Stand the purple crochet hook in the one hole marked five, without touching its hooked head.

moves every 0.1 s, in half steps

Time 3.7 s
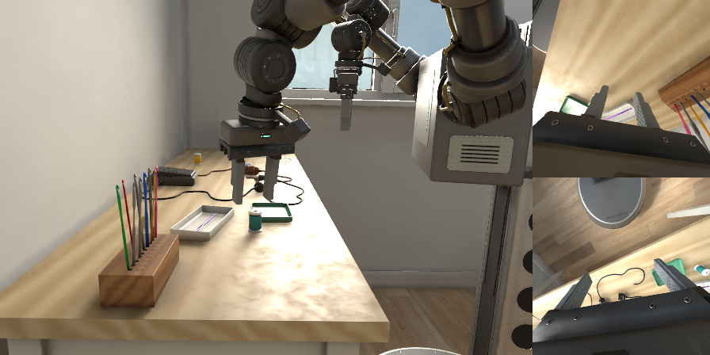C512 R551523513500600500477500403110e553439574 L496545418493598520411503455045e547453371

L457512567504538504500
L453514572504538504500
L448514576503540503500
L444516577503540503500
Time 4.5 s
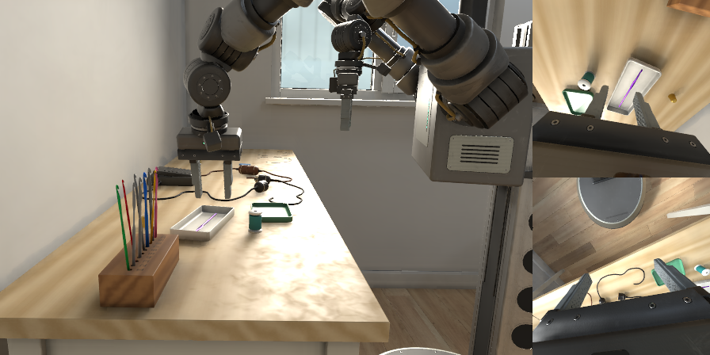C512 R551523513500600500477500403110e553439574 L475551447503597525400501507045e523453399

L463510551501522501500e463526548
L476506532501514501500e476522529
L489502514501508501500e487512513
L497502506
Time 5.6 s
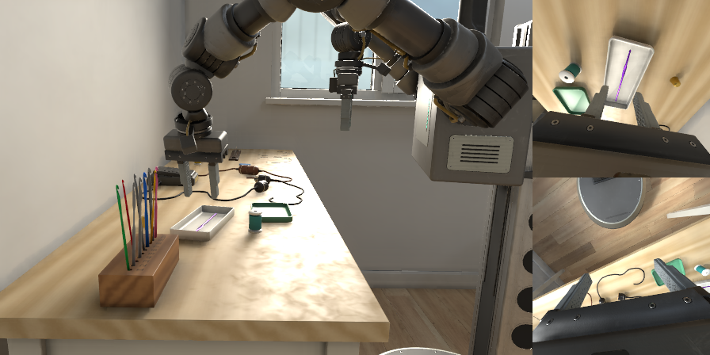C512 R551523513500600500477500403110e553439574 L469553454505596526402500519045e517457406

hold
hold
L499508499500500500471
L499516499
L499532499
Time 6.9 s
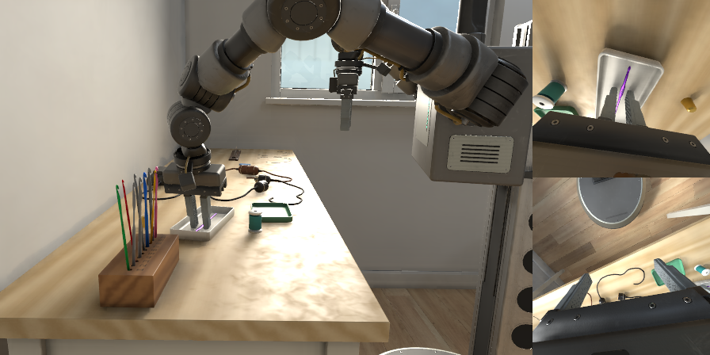C512 R551523513500600500477500403110e553439574 L469569454506597525402501520016e513467407

L500506500
hold
hold
L500502500
L500500500500500500484
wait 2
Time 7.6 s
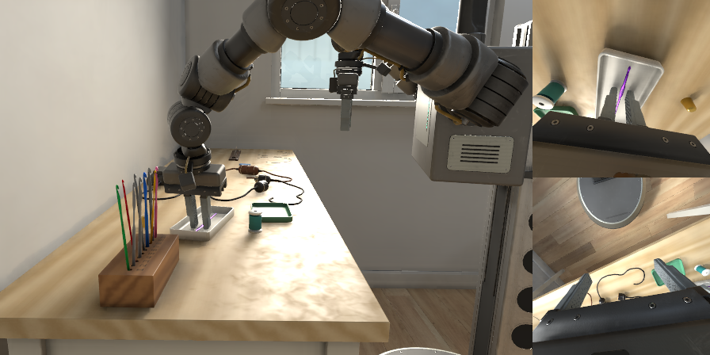C512 R551523513500600500477500403110e553439574 L469569454505597525402500520015e513467407

hold
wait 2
L501498501
L501492501
L500484500
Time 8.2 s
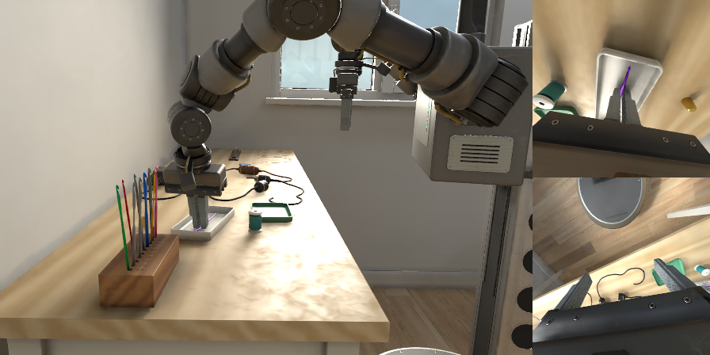C512 R551523513500600500477500403110e553439574 L469568454505597525402500519005e513466407

L500470500
L500460500
L501454501
L500454500
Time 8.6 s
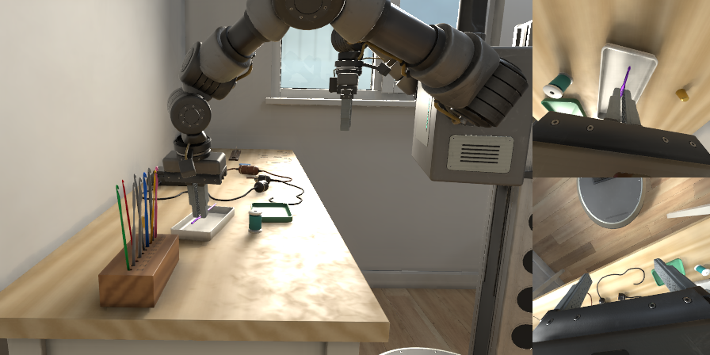C512 R551523513500600500477500403110e553439574 L469562454505597525402500519005e515462407

L500462500
L500472500
hold
hold
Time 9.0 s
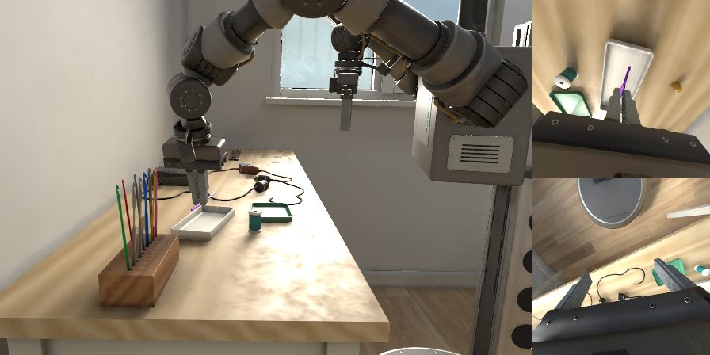C512 R551523513500600500477500403110e553439574 L469556454505597525402500519005e516459407

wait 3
L501500501
hold
hold
L504496490500502503500
L509490477500504508500
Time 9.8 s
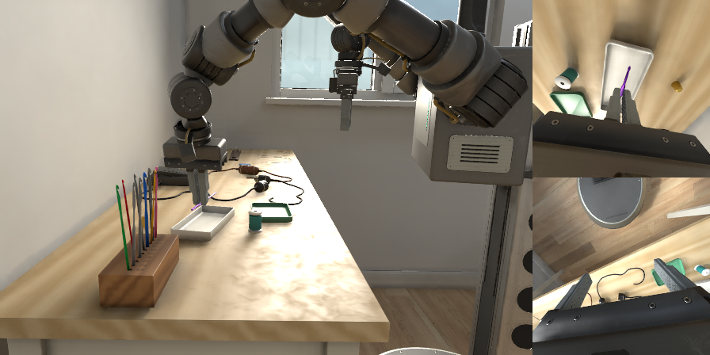C512 R550523513500600500477500403110e553439574 L469556453505597525402499520005e516459406

L516480453501508518500
L522472434501510524500
L529464415503512531500
L532458404501514535500
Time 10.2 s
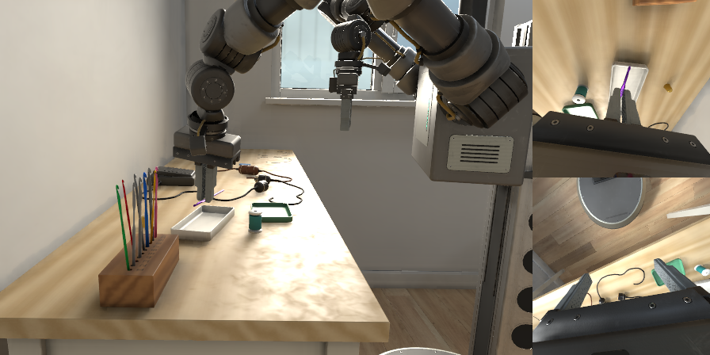C512 R551523513500600500477500403110e553439574 L473551440490596526405483526005e526454393

L533456400498514538500e600498377
L531456400497514540500e606512382
L528460406495512538500
L523460410494512537500
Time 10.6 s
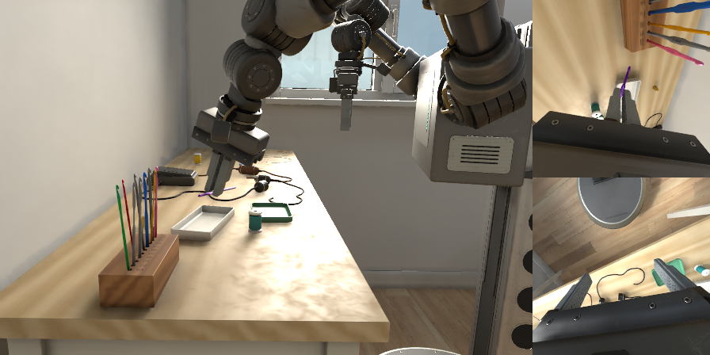C512 R551523513500600500477500403110e553439574 L479543422468591527415460535005e546456370

L518460415490512535500
L513460420487512532500
L506462429483510531500
L499464436479510529500
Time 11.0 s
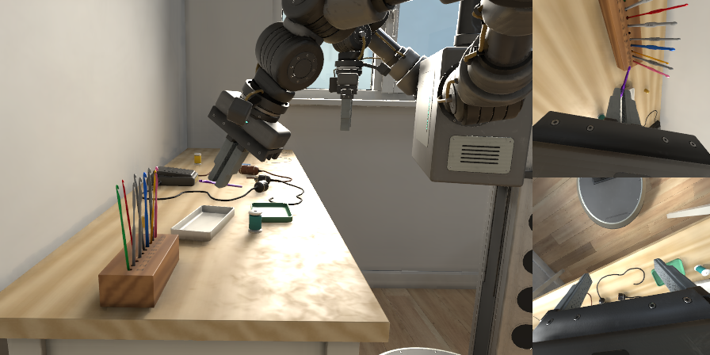C512 R551523513500600500477500403110e553439574 L482535407451584522429446545005e563464356

L492466446473508529500
L485468456470508527500
L478472469467508524500
L473476479464510521500
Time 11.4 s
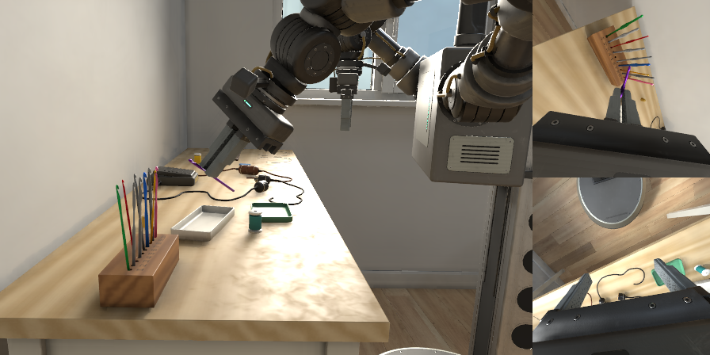C512 R551523513500600500477500403110e553439574 L479530400438578510441446560005e568466353

L470480487464512518500
L468484493464512518500
L469488497466512517500
L470492498467512518500
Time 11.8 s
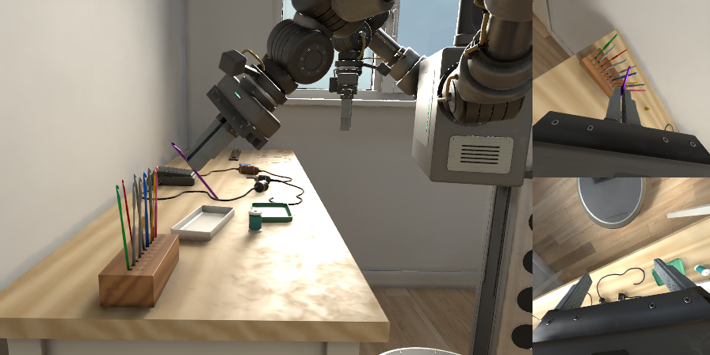C512 R551523513500600500477500403110e553439574 L473527398430572498452456576005e564459358

L475494497472514520500
L477498494473514521500
L485500490476514524500
L487502487477514525500
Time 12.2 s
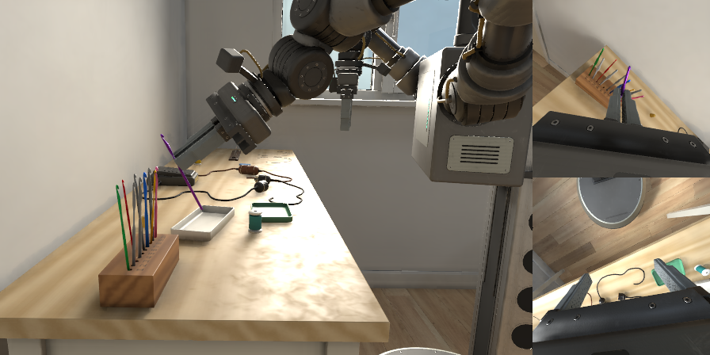C512 R551523513500600500477500403110e553439574 L469527397421561493465464586005e562461358

L492502486479516527500
L495504483479516527500
L497504483481512524500e534632452
L496504493484510521500e529602469
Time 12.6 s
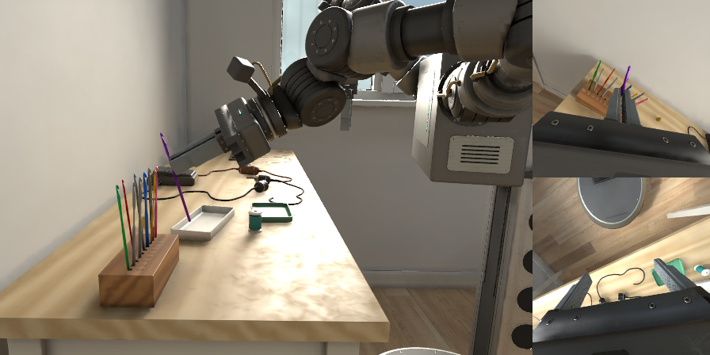C512 R551523513500600500477500403110e553439574 L468527394412548493477471593005e568481349

L497504497486510520500e528554480
L497506500481512521500
L497508497479514524500
L497512494474514525500
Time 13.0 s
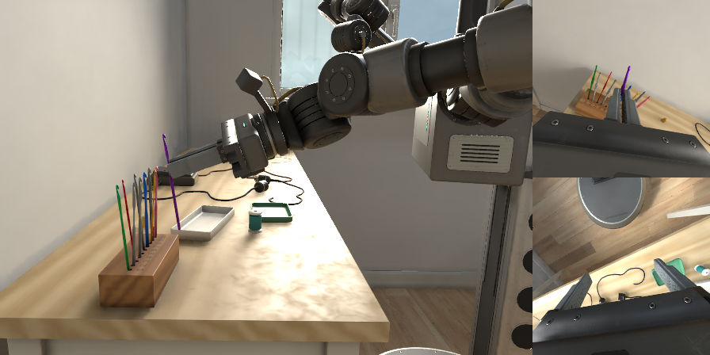C512 R551523513500600500477500403110e553439574 L467529394406533496489481598005e573486347

L496510496471514525500
L494510500472512522500
L494508503474512520500
L496506504479510515500
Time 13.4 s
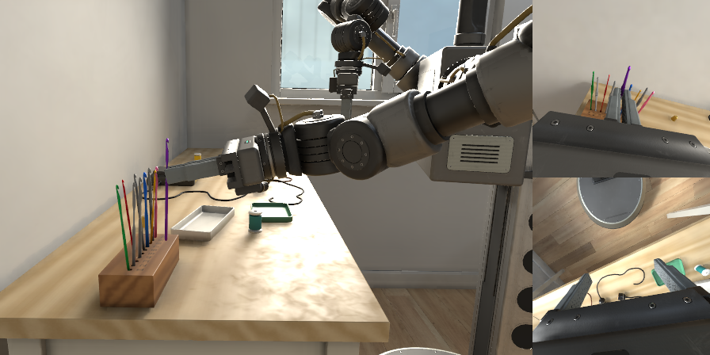C512 R551523513500600500477500403110e553439574 L466531394402520499499498600005e573490346

L497504503486506511500
L499504501491502506500
hold
hold
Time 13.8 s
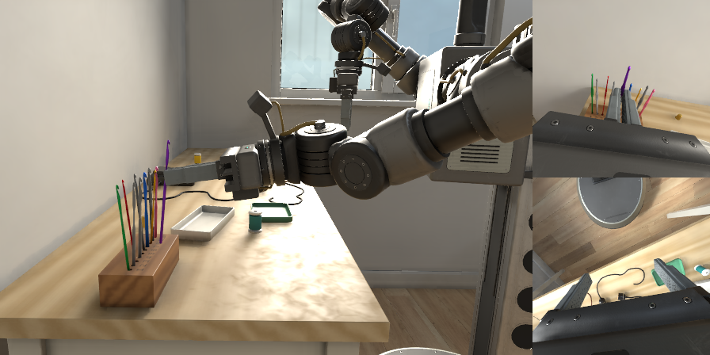C512 R551523513500600500477500403110e553439574 L466531394401516500500503600005e572493346

hold
L499500501
L493500501501502499500
L486502500
L480502500501500496500
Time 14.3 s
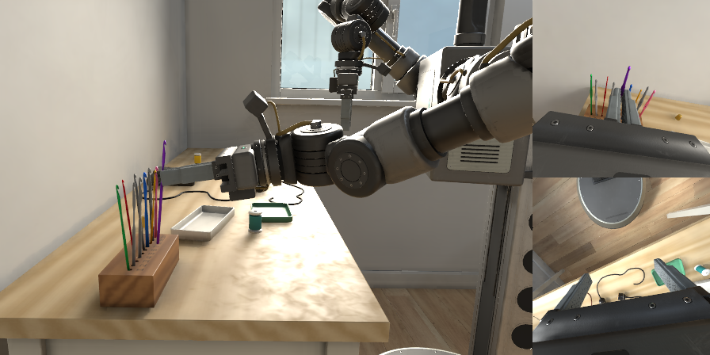C512 R551523513500600500477500403110e553439574 L464532394401517500501503600005e572494346

L476504498501500496500
L473504498503500494500
L475506497501500496500
L480508497501500496500
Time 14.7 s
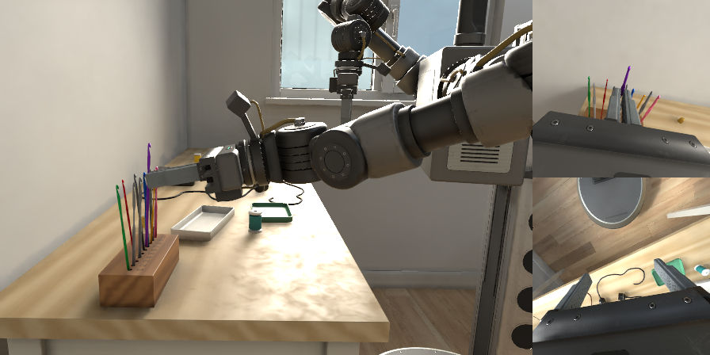C512 R551523513500600500477500403110e553439574 L459533393402520500501501600005e570497346

L487510498
L493510499500500497500
L497510500
L500510500
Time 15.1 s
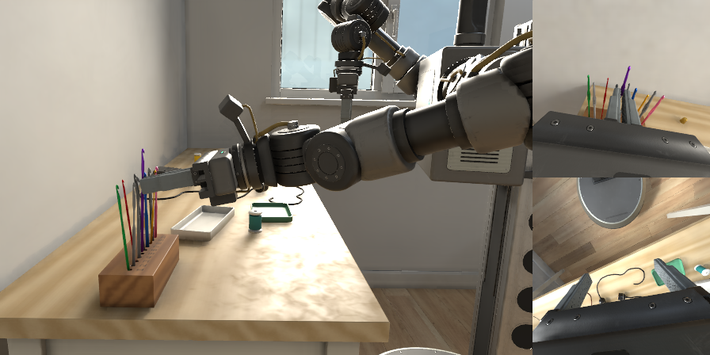C512 R551523513500600500477500403110e553439574 L458534393402521500501501600005e569499347

L501510501
L501510501
hold
L500504500
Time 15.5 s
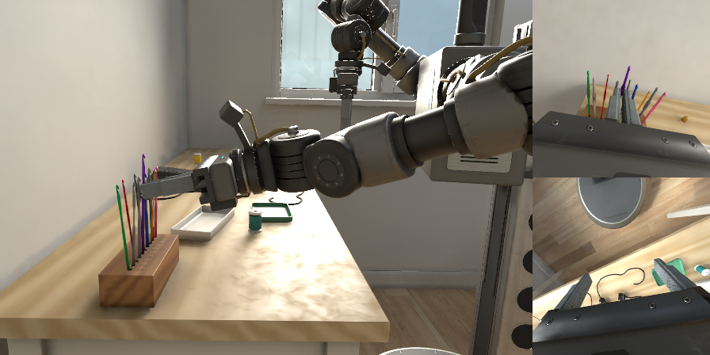C512 R551523513500600500477500403110e553439574 L458536393402522500501501600005e569500347

L500502500
hold
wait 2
L500502500
L500506500
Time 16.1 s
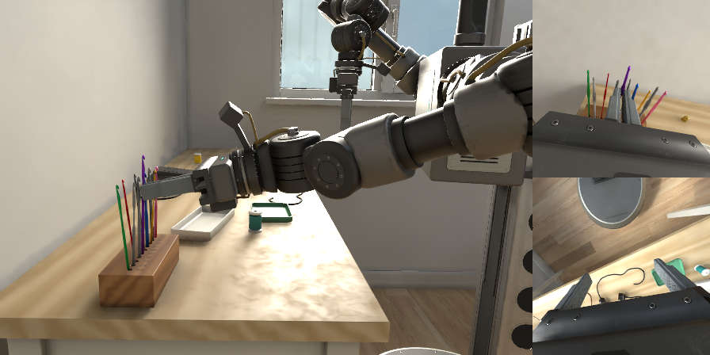C512 R551523513500600500477500403110e553439574 L458536393402522500501501600005e569500347

L500512500
L500516500
L499522501
L499524501
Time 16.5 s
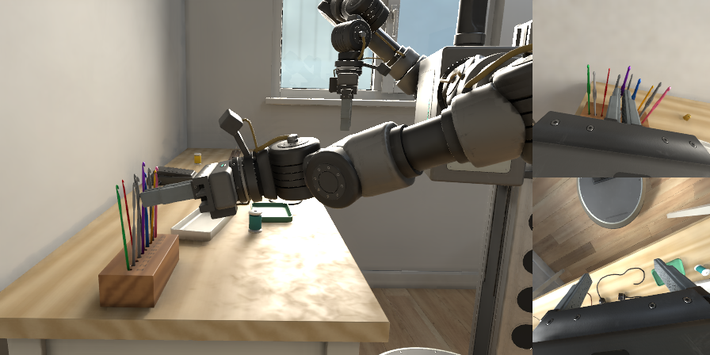C512 R551523513500600500477500403110e553439574 L458539393402522500501501600005e568502347

L499522501
L500518500
L501510501
L501506501
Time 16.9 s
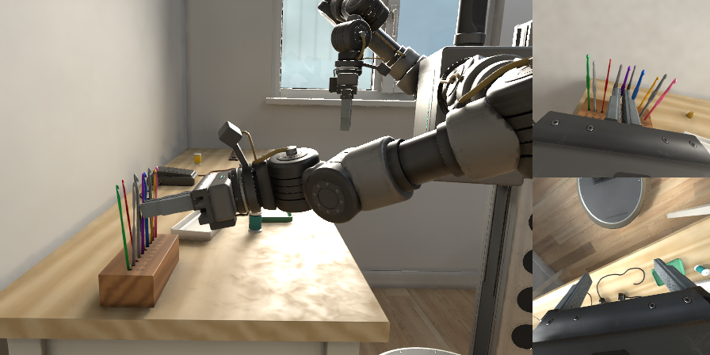C512 R551523513500600500477500403110e553439574 L458543393402522500501501600005e568505347

hold
hold
hold
L500500500500500500510
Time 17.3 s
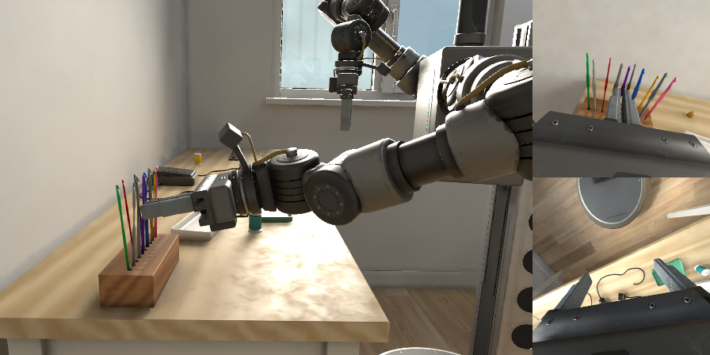C512 R551523513500600500477500403110e553439574 L458543393402522500501501600005e568505347

L500500500500500500504
L501500501
L506498500
L511498500
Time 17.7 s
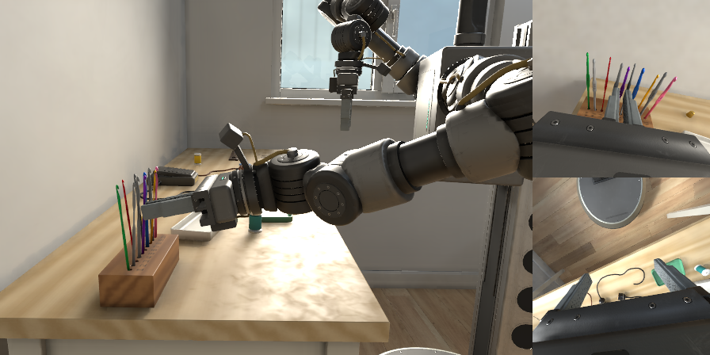C512 R551523513500600500477500403110e553439574 L458543393402522500501501600008e568505347

L523496500
L535492499500500500522
L552482499
L564474499
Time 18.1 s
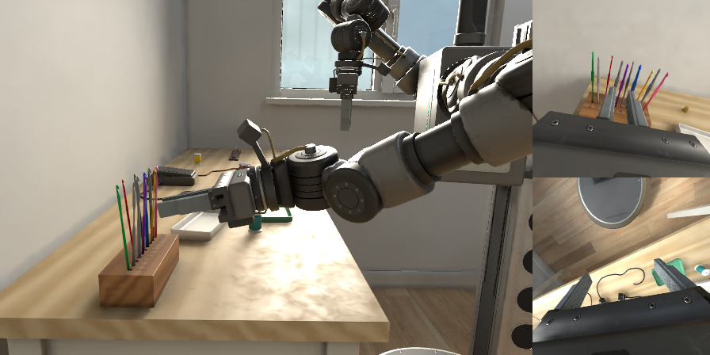C512 R551523513500600500477500403110e553439574 L466541393402522500501501600027e570499346

L568466501
L562464501
L548470500
L533480499
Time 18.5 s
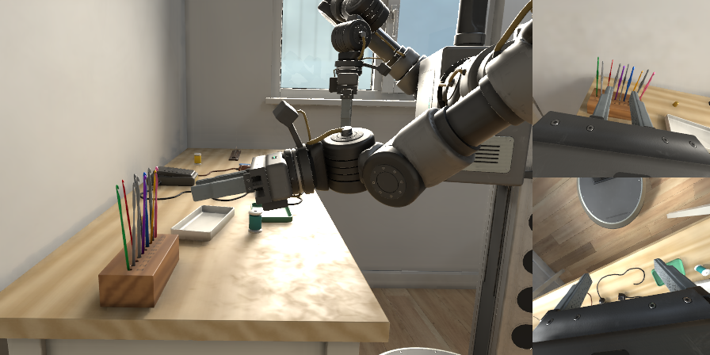C512 R551523513500600500477500403110e553439574 L477535393402522500501501600030e574486346

L516490499
hold
hold
hold
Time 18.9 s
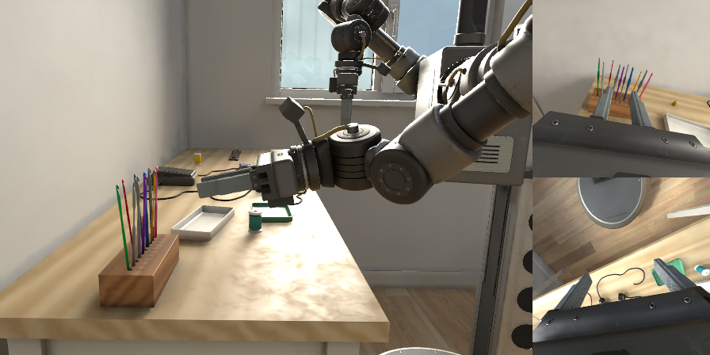C512 R551523513500600500477500403110e553439574 L478535393402522500501501600030e575484346

hold
hold
hold
hold
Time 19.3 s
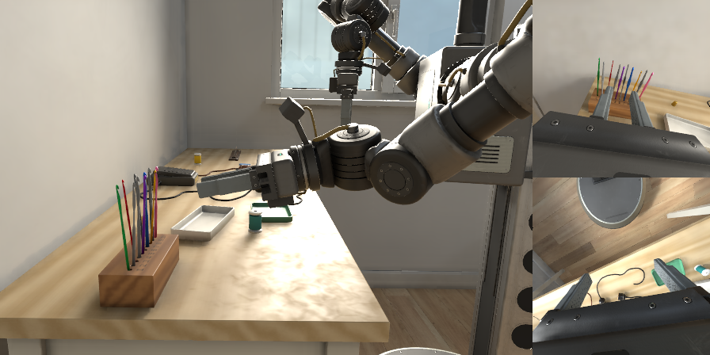C512 R551523513500600500477500403110e553439574 L478535393402522500501501600030e575484346

hold
hold
hold
hold
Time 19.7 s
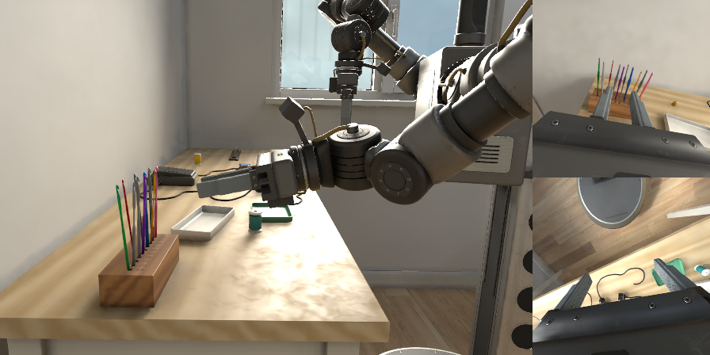C512 R551523513500600500477500403110e553439574 L478535393402522500501501600030e575484346

done
